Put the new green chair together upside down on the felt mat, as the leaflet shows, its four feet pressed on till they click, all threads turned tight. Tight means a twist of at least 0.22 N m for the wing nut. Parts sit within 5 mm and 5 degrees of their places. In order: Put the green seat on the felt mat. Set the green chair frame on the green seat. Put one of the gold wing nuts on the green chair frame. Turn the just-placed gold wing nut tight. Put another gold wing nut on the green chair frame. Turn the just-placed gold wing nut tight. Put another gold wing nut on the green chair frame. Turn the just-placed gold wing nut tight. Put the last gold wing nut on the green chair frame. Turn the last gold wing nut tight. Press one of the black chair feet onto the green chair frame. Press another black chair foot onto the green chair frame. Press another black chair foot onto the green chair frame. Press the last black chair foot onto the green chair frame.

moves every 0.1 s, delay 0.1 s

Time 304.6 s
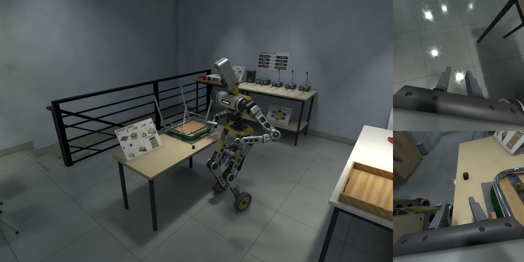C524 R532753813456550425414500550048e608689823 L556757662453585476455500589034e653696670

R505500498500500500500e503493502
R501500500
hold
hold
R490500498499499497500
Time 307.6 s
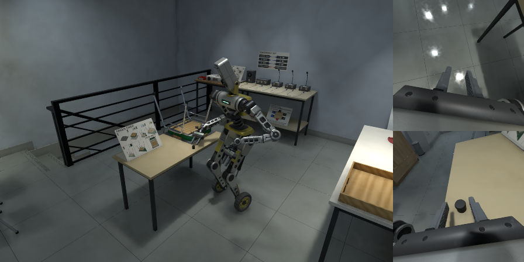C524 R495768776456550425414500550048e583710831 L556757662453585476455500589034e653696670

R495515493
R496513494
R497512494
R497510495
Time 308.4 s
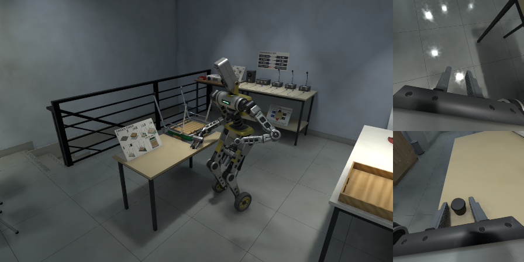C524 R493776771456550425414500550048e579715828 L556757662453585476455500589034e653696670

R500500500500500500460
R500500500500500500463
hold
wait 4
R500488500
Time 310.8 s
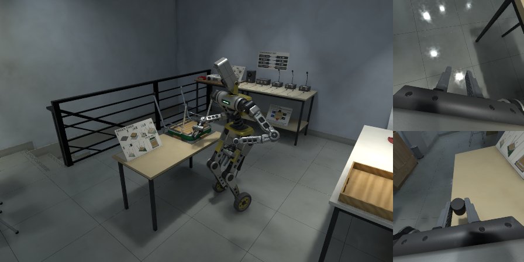C524 R493748776453550427416500554029e587708834 L552757663452585479459500591034e650696668

B500500442
R500500501 B500500434
L500500501 B500500430
B500500430
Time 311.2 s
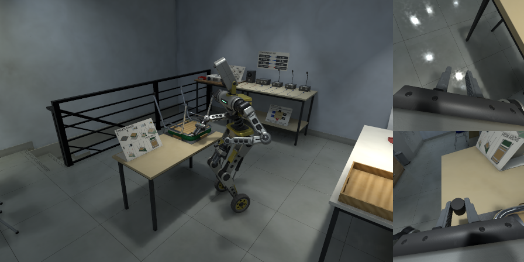C524 R498748796439550439429500571029e603708832 L531757674448585489480500598034e627697658

B500500433
B500500439
B500500449
B500500460
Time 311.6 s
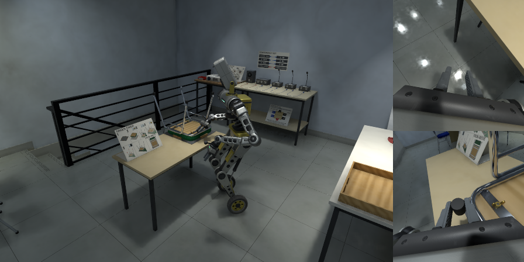C524 R504748811429550450443500582029e613708829 L516757685447585498497500600034e610697653

R500500499 B500500473
L500500499 B500500488
R499500499 L501500499e496493493
hold
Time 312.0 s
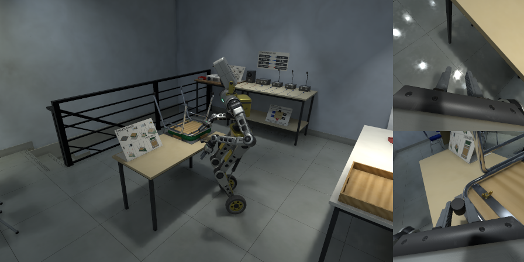C524 R508748816426550455448500586029e618708827 L511757690447585502504500600034e600697652

hold
hold
L500500500
B500500508
B500500525
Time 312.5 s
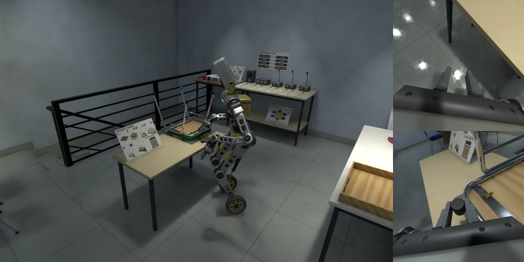C524 R507748815426550455447500585029e617709827 L512757689447585501503500600034e601696650

Le507507507 B500500542
R500500499 L501500499 B500500551
B500500551
B500500541
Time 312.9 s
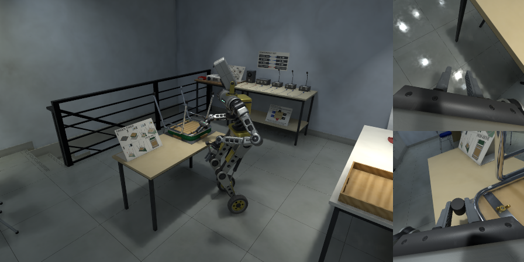C524 R501748805433550446437500578029e611709830 L522757680448585495490500600034e614697654

B500500524
hold
R500500501 L499500501e494494492
hold
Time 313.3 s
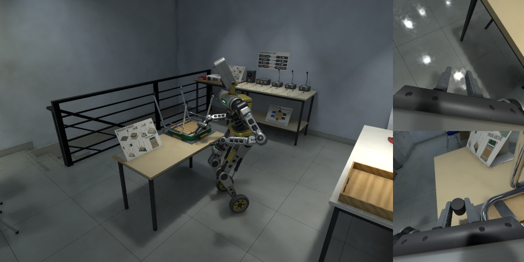C524 R499748799436550442433500574029e605709831 L528757676448585492484500599034e623697657

hold
hold
hold
R500496500e500496500 L500496500e500496500
R500488500e500488500 L500488500e500488500
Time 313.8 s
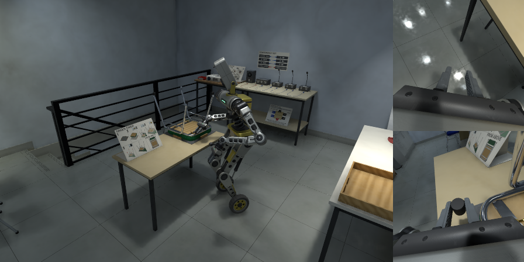C524 R499748800436550442433500574029e605709831 L527757676448585492484500599034e621696654

R500481500e500481500 L500481500e500481500
R500476500e500478500 L500476500e500478499
R500474500e501478501 L500474500e500477498
R500478500e500479500 L500477500e500479499
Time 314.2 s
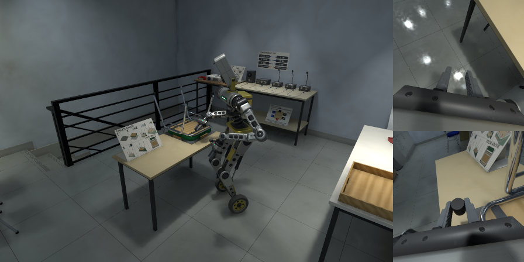C524 R499739800436550442433500574029e606701831 L527747676448585492484500599034e621688654

R500480500e500480500 L500480500e500480500
R500480500e500480500 L500481500e500480500
R500480500e500480500 L500480500e500480500
R500480500e500480500 L500480499e500480500
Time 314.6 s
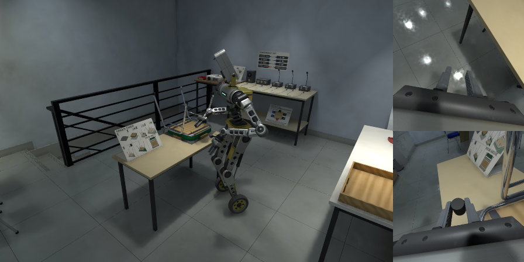C524 R499729800436550442433500574029e606692832 L527738676448585492484500599034e621679654

R500483500e500481500 L500483500e500481501
R500490500e499484499 L500490500e500486502
hold
hold
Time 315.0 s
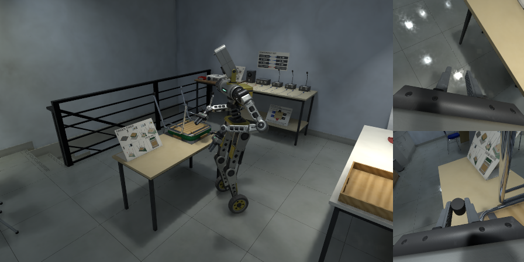C524 R499723800436550442433500574029e605684831 L527732676448585492484500599034e621671654

hold
hold
hold
R501494511499501498500
R501487524498503495500
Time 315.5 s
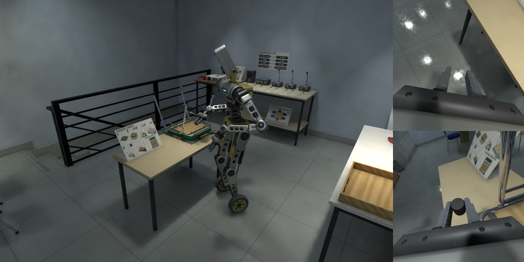C524 R499723800436550442433500574029e605684831 L527732676448585492484500599034e621671654

R501480537497505492500
R501474546496506490500
R500470550496508489500
R497467550496509488500
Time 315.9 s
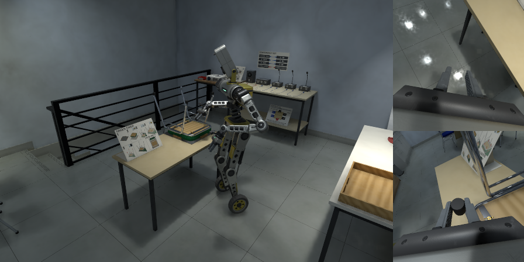C524 R500713818439556444440513579029e605678844 L527732676448585492484500599034e621671654

R495465549498510488500
R493463548499511488500e486488531
R492462547500512489500e480497524
R490462546501513489500e477495526
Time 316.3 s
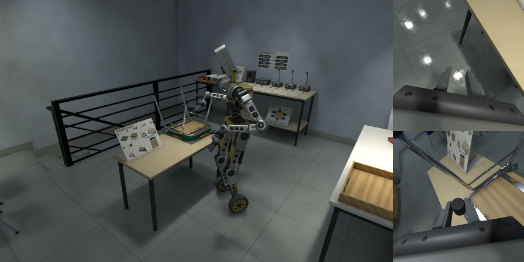C524 R498699837442565451454524586029e601674855 L527732676448585492484500599034e621671654

R488462546502515489500e475486532
R486462547503516490500e469489529
R485463548504517492500e468489526
R483464549505519493500
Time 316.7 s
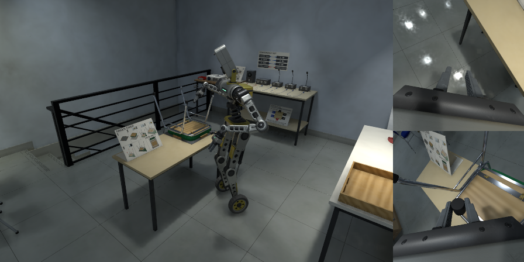C524 R493682858444575466478527594029e589670868 L527732676448585492484500599034e621671654

R482466550507521495500
R481468552508522496500
R479471555509523498500
R478475557510524501500e472487512
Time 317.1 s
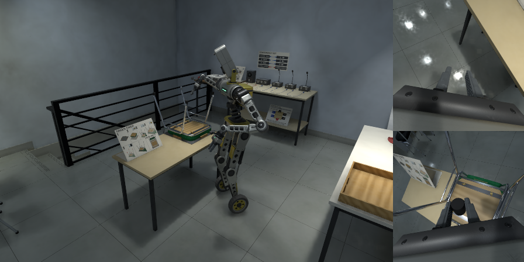C524 R485667880444582490510519598029e576660879 L527732676448585492484500599034e621671654

R479481560511524503500e475492508
R479486562512524505500
R480491564513524507500
R481495565513523509500
